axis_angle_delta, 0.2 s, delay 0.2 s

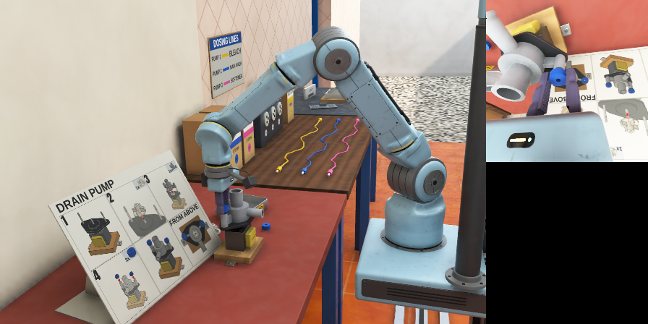R 514 216 154, 0 0 -100, 6 100 0, 24. Base. Camera 51 1283 643, 33 -89 -30, -94 -33 -5

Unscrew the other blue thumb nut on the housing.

position: -1.0 -0.4 0.4; rotation: -0.01 -0.01 1.00 54.3; gripper: 0.0
base: 0.0 0.0 0.0
